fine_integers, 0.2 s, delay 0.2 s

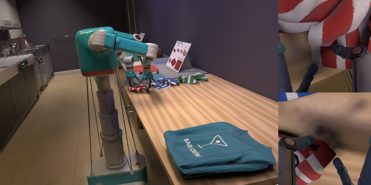R 331 32 835, -1 1 -100, -47 -88 0, 50, tips 0 -32 123, 96 0 109, 0 32 123, -93 0 111. L 217 176 823, 3 -6 -100, 36 -93 6, 40, tips 0 27 123, 94 0 110, 0 -27 123, -95 0 110. Base. Camera 134 -1802 1357, 6 96 -29, 99 -10 -11
33083,3190,83489,-30403,7626,199,4980,0,-3170,12322,9594,0,10868,0,3150,12314,-9314,0,11127,21749,17630,82291,30280,5667,222,4007,0,2682,12299,9411,0,11044,0,-2666,12339,-9459,0,11004,0,0,0

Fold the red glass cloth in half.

33074,3191,83186,-30400,7621,189,4958,0,-3163,12325,9586,0,10876,0,3130,12318,-9547,0,10836,21762,17502,81971,30267,5656,243,4013,0,2676,12359,9705,0,10750,0,-2634,12350,-9596,0,10783,-12,1,-4
